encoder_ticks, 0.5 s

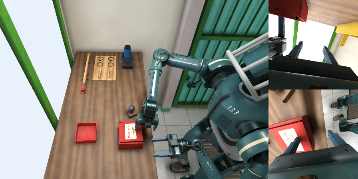R joints 93 26 -109 101 87 -72 -10, 442 -83 913, 4 -1 -100, -100 9 -4, 96. L joints 9 27 -59 129 -51 -67 66, 425 66 975, 99 -9 -13, 9 100 0, 70. Torso joints 428. Base. Camera 627 462 1878, -12 -66 -74, -99 13 5
3107,2349,809,3196,3036,1228,1934,96,2151,2350,1373,3512,1469,1284,2802,70,428,0,0,2048

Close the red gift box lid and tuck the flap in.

3084,2344,799,3186,3019,1243,1935,96,2152,2350,1374,3511,1471,1285,2802,70,428,0,0,2048
